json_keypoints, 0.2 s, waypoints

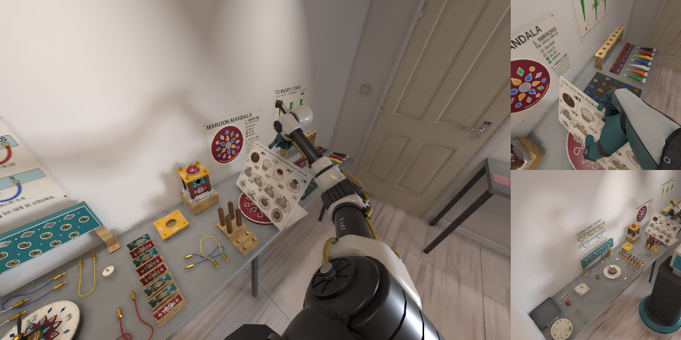R 500 -631 341, 49 36 -79, 20 -93 -31, 35, tips 16 12 114, 15 81 114, 6 44 75, -10 40 66, -21 39 60. Base. Head -45 35. Camera 56 -69 717, 58 -58 -58, -71 -71 0
{"arm": {"points": [440.9, -674.6, 436.5, 494.4, -605.3, 349.9, 505.2, -656.6, 333.0], "thumb": [15.7, 12.1, 113.6], "index": [15.3, 80.7, 114.4], "middle": [6.3, 43.5, 74.6], "ring": [-10.0, 40.1, 66.2], "little": [-21.4, 39.1, 60.1]}, "base": [0.0, 0.0, 0.000], "head": [-0.784, 0.610]}

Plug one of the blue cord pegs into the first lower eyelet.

{"arm": {"points": [457.0, -632.0, 416.7, 497.3, -567.3, 321.5, 511.1, -605.9, 310.6], "thumb": [16.7, 23.2, 106.5], "index": [16.4, 71.4, 107.8], "middle": [6.1, 43.2, 75.2], "ring": [-10.1, 40.2, 65.9], "little": [-21.2, 38.8, 60.3]}, "base": [0.0, 0.1, 0.000]}
